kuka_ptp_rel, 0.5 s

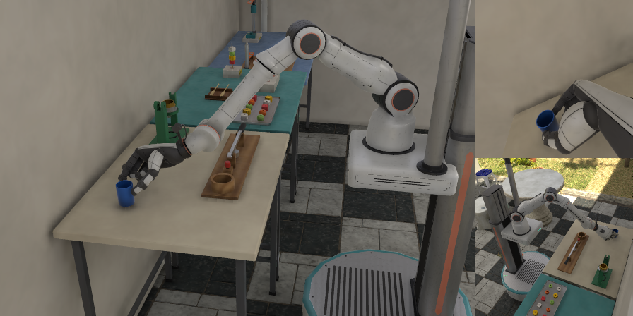R joints -21 51 87 18 -24 64, 849 340 62, 41 70 -59, 86 -51 -1, 25, tips 21 33 177, 21 96 178, 9 61 101, -14 57 90, -30 57 81. Torso joints 505. Camera 217 1663 875, 19 -87 -45, -98 -20 -1

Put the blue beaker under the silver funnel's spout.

PTP_REL {A1 3.59, A2 -6.52, A3 9.96, A4 16.42, A5 -5.47, A6 -6.02}
GRIP(9.6)
SET_thumb({thumb_x 0.2, thumb_y 1.2, thumb_z -0.1})
SET_index({index_x 0.3, index_y -2.1, index_z 0.2})
SET_middle({middle_x 0.2, middle_y 0.5, middle_z -7.7})
SET_ring({ring_x 0.2, ring_y 1.2, ring_z -6.9})
SET_little({little_x 0.0, little_y 0.7, little_z -5.3})
